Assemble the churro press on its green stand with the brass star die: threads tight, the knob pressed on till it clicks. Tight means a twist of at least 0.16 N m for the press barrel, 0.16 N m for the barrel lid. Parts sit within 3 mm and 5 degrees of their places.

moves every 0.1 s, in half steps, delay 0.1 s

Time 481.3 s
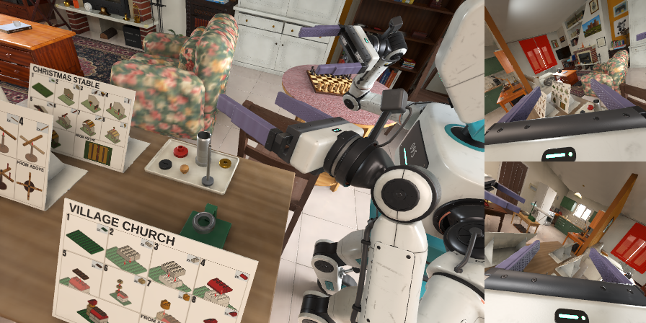C542 R548554426404507473473466590128e628610485 L508554352437507578577518561128e556610256

hold
R500496500 L500496500
R500484500e500484500 L500484500e500484500
R500468500e500468500 L500468500e500468500
R502454499e497456500 L502454499e498456501
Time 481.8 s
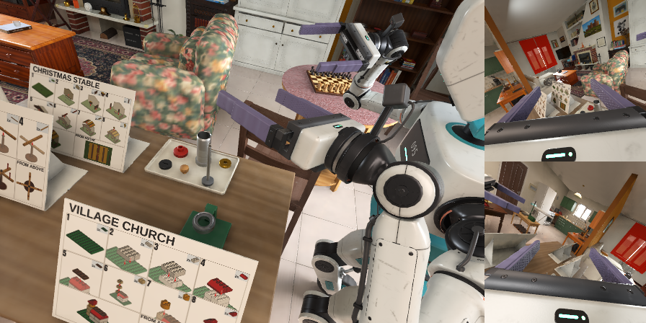C542 R548549426404507473473466590128e627607485 L508549352437507578577518561128e556607256

R500450500e494450499 L500450500e496450501
R500456500e497454500 L500454500e497456502
R500460500e500458500 L500458500e498460501
R500462500e502462499 L500462500e502462499
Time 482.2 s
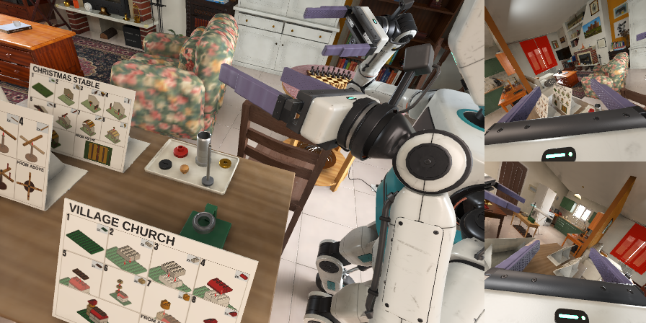C542 R548540426404507473473466590128e627597485 L508540352437507578577518561128e555597257

R500460500e500460500 L500462500e502460499
R500460500e500460500 L500460500e500460500
R500462500e503462500 L500462500e500462500
R498472501e507470499 L500472500e506468498
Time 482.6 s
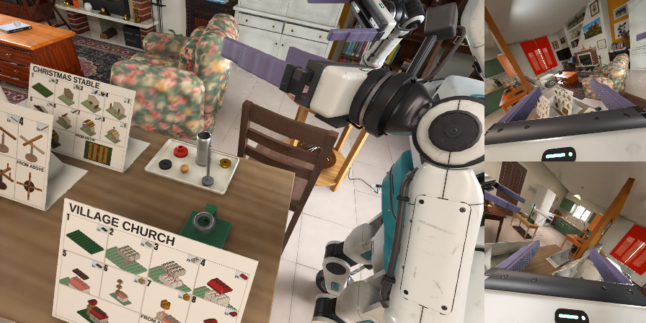C542 R548531426404507473473466590128e627588485 L508532352437507577577518561128e555588257

R500486500e507486499 L500486500e506484495
hold
hold
hold
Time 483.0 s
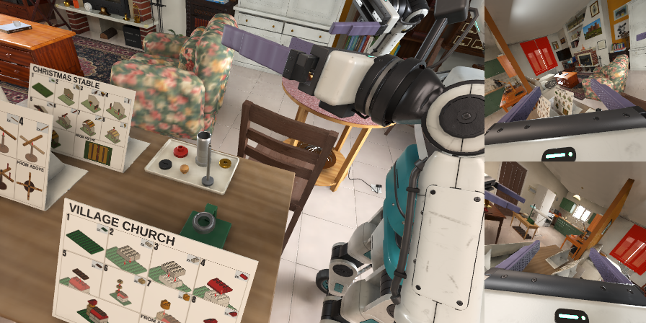C542 R548530426404507474473465590128e628586485 L508530352437507578577518561128e556586256

R500498500
hold
B501500505
B503500516
B506500530
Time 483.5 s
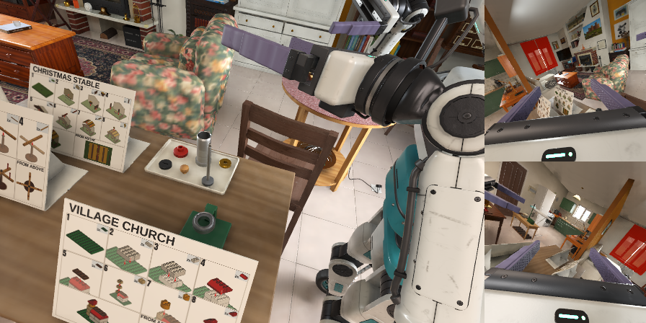C542 R547530425404507472472466590128e624586485 L508530351436507577577518562128e558586255

R498500497 B509500542
L499500498 B511501553
L499500498 B512501562
R499500498 L500500497 B513501569
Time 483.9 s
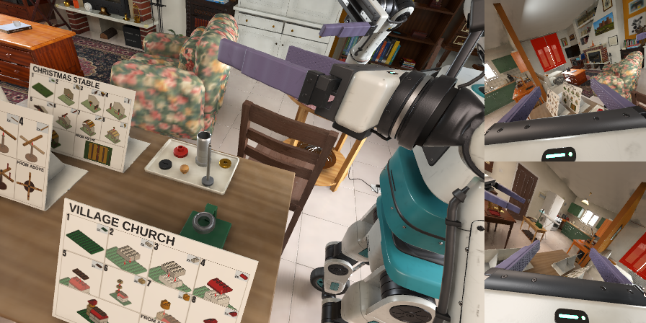C542 R535530412409507459460466585128e600586481 L506530333426507567567518572128e570586243

L500500497 B514501573
B515501574
B515501573
B514501570
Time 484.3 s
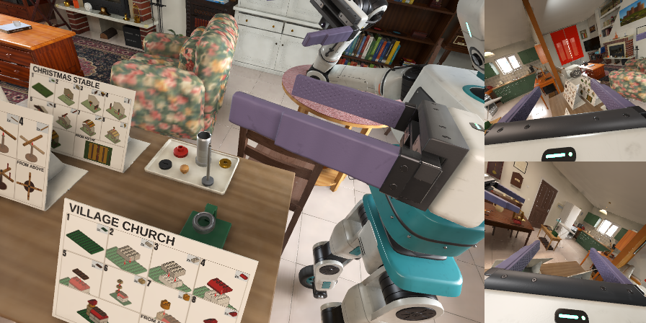C542 R519530387420507440442466574128e568586469 L509530304413507549550518585128e592586231

B512501564
B511500555
B509500545
L500500503 B506500534
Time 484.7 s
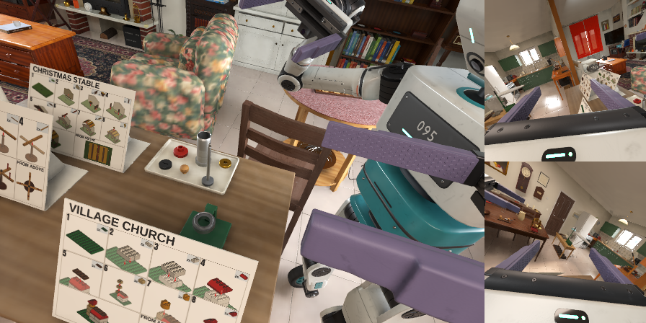C542 R511530364433507427429465562128e545586455 L516530281406507533533518593128e610586225

L500500503 B504500521
hold
R501500504 L498500504
hold
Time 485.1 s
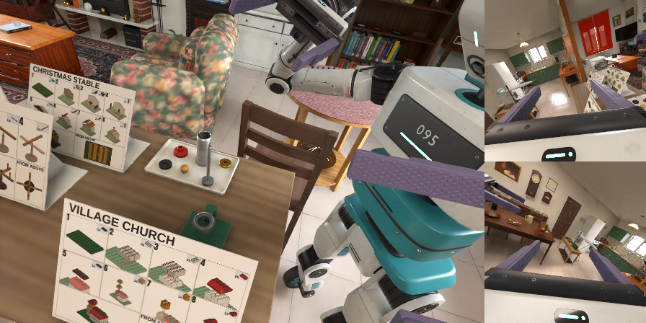C542 R509530358436507423426466558128e540586452 L519530275404507527528518594128e613586224

hold
hold
hold
hold
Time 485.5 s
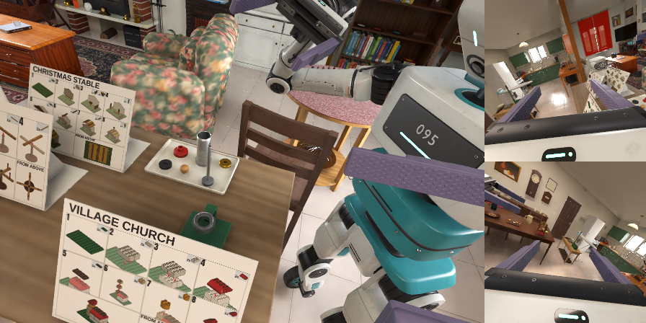C542 R509530358436507423426466558128e541586452 L519530275404507528528518594128e613586224

hold
R485512527498512494460
R470524556494526489460
R464530571492532486460
R464532571493532485460
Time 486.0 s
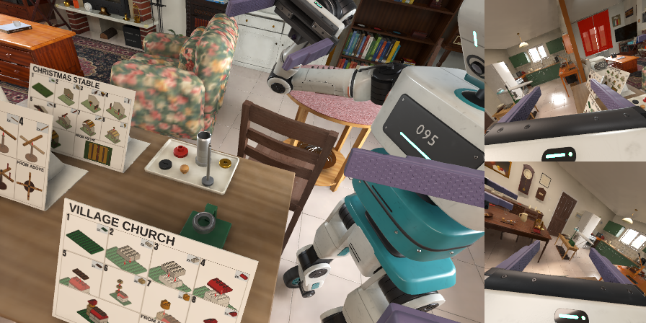C542 R505533366428509431432471568107e544588457 L519530275404507528528518594128e613586224

R463532572495534484469
R463532572495534484500
R464532574493534485500
R465534575493534485500
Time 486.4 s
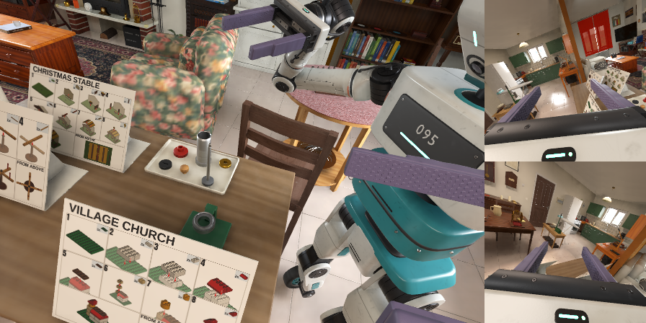C542 R497540382414515451448482584067e549589463 L519530275404507528528518594128e613586224

R465534575493534485500
R465534573493534485500
R467534574493534485500
R467534574493534485500
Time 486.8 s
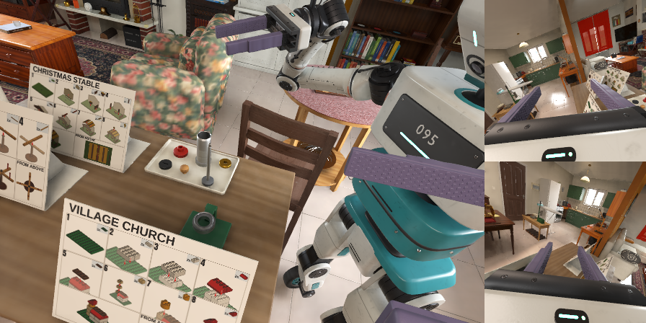C542 R490547398407523472470492595065e553589467 L519530275404507528528518594128e613586224

R469534575493534485500
R471534573493534485500e513480520
R469534575495534484500e515470526
R469532575493534485500e515466526
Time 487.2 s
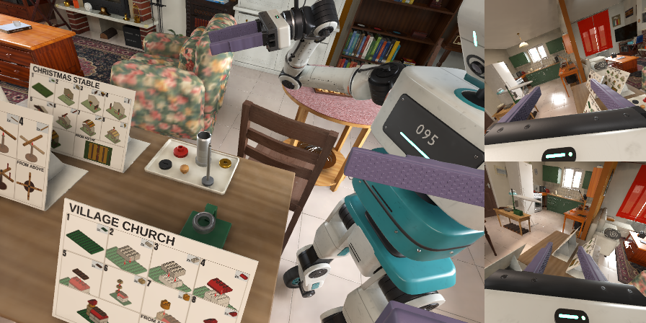C542 R483555415406533495494499600065e556586471 L519530275404507528528518594128e613586224

R471534571493532485500e516464523
R476536570493532485500e509472515
R481540563493532485500e503478508
R487550555493532485500e503478508
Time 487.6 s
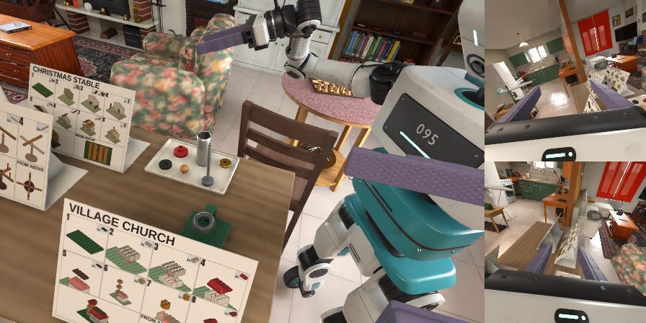C542 R477563430411544516519503598065e558580475 L519530275404507528528518594128e613586224

R496566546493528488500e517484515
R506586541494524489500e528502519
R518600526495520491500e528514516
R527606512498518491500
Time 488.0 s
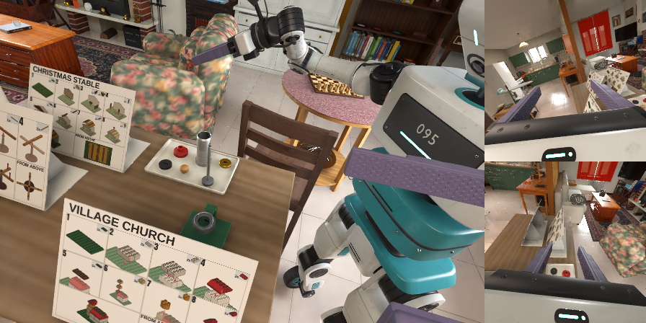C542 R477579440421553531539506592065e563579478 L519530275404507528528518594128e613586224

R531604507498516491500
R532606505497516492500
R532606505497516492500
R532606505497516492500
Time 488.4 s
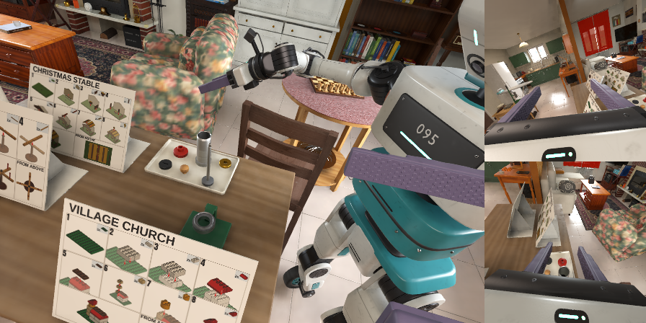C542 R484602442428557539551505586065e567585479 L519530275404507528528518594128e613586224

R531606504495516491500
R531606504495516491500
R532606505497516492500
R532606505497516492500e503528490
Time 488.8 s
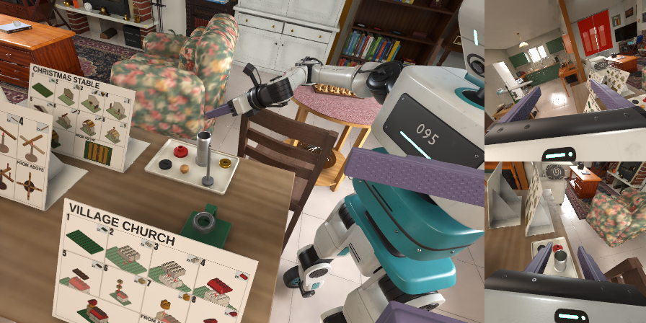C542 R491625443437562546561504579065e569592478 L519530275404507528528518594128e613586224

R532604505497516492500e495516491
R531602504497516492500e488506491
R530600502495516491500e486504488
R528594503497514492500e486508485
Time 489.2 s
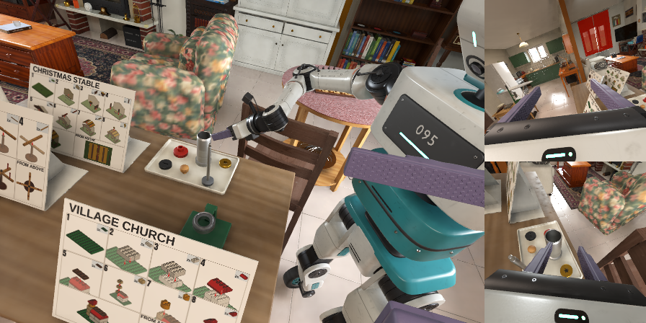C542 R498651444448567552572502570065e567595475 L519530275404507528528518594128e613586224

R525580503497512492500e490512487
R522566503496510495500e491512489
R517552502498508497500e495512491
R513538500498506497500e497510492
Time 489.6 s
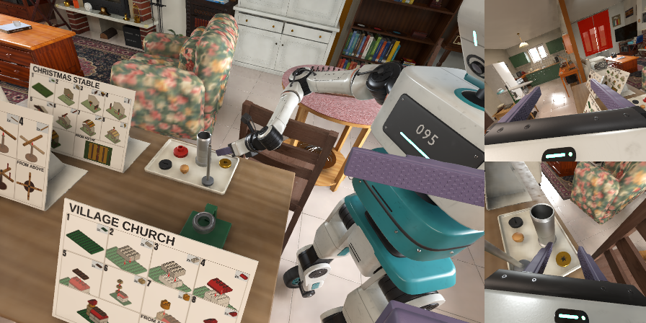C542 R503665445454570555577501564065e565598473 L519530275404507528528518594128e613586224

R507520499
hold
R500500500
hold
R498502501
R496518501e494500495
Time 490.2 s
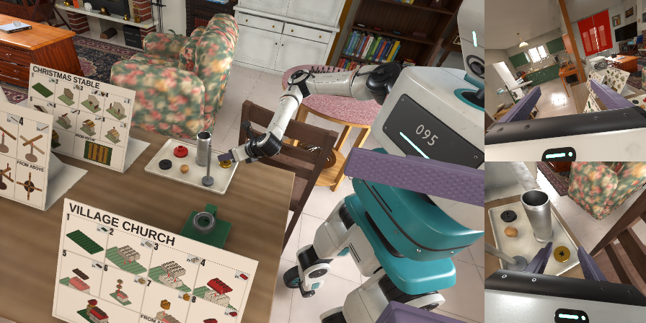C542 R504669445456571555578500563065e565598472 L519530275404507528528518594128e613586224

R493532501e488500491
R493532501e490502490
R493524501e491502492
R496518501
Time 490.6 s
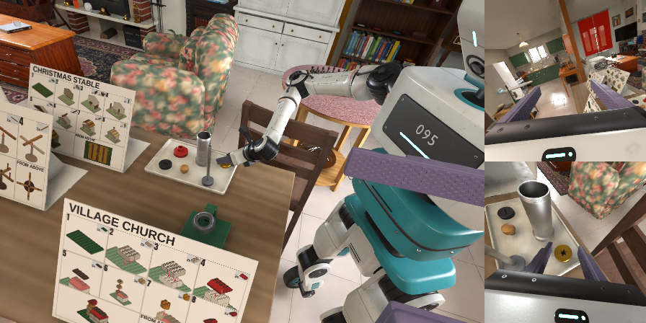C542 R503675445456571555578500562065e563599470 L519530275404507528528518594128e613586224

R497514500
R498508501500500497500
hold
hold
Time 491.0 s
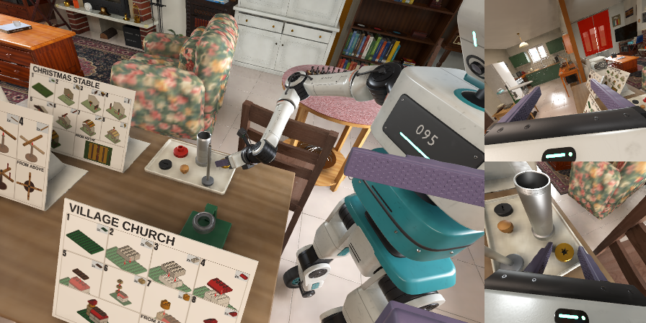C542 R502677445456571555578499562065e562599470 L519530275404507528528518594128e613586224

hold
R502500499500500500460
R500500500500500500460
R500500500500500500460
hold
R500500500500500500460
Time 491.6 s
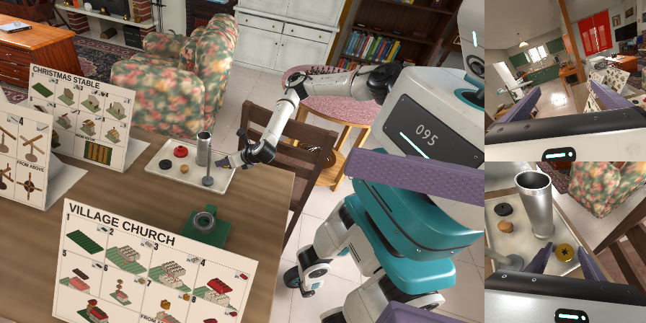C542 R502677445456571555578499562052e562599470 L519530275404507528528518594128e613586224

R500500500500500500490
R500484500500500500490
R500456500500500500490
R501436484500494500500
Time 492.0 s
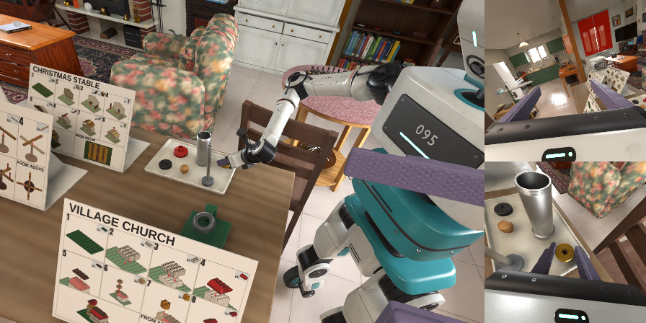C542 R502675445457571555578499562049e562598471 L518530275404507528528518594128e613586224

R502432460501484502500
R504444434501478502500
R505460415500474500500e474500477
R504472401500470500500e459494466
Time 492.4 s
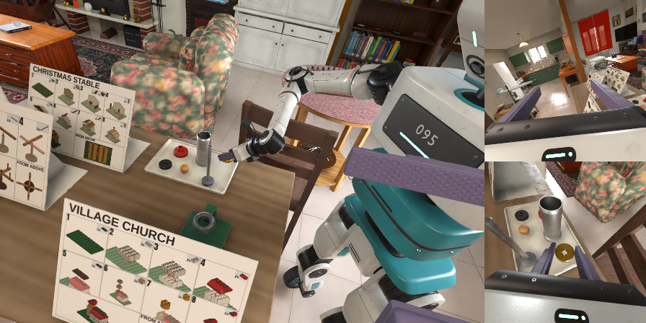C542 R503662434450571549569500572049e560596470 L519530275404507528528518594128e613586224

R506476397500468500500e449486461
R507478395500468500500e444478455
R507478395500466500500e443470450
R507480395500466500500e442464441
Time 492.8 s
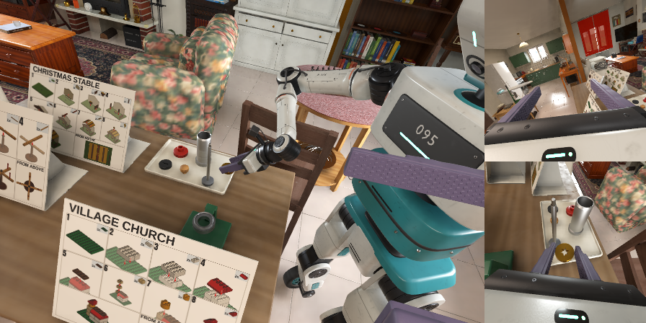C542 R504656412439571536550500587049e548591460 L519530275404507527528518594128e613586224

R510480396499468498500e444462437
R509478394499468498500e446454433
R509478394500466500500e450450430
R508480400500468500500e462462435
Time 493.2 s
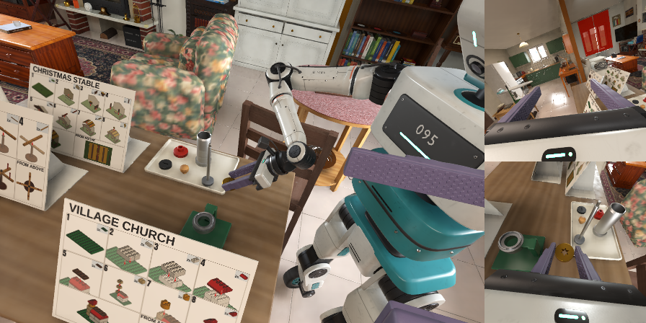C542 R505652389432571519526500596049e536582445 L519530275404507527528518594128e613586224

R509482407499470498500e477480447
R507482418498474501500e484488460
R509484430498476501500
R507488444500480500500
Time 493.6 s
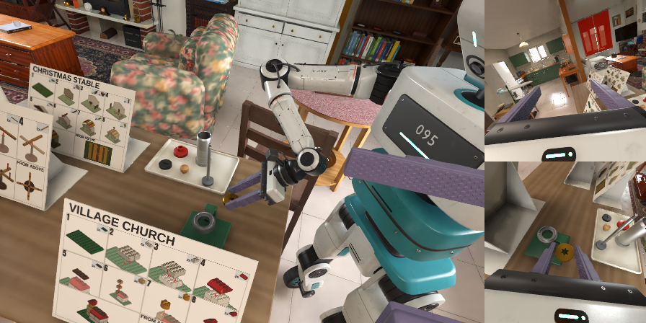C542 R507648370429571504505500600049e531579434 L519530275404507527528518594128e613586224

R504490456500486500500
R502492470500492500500
R500496487498496501500
hold
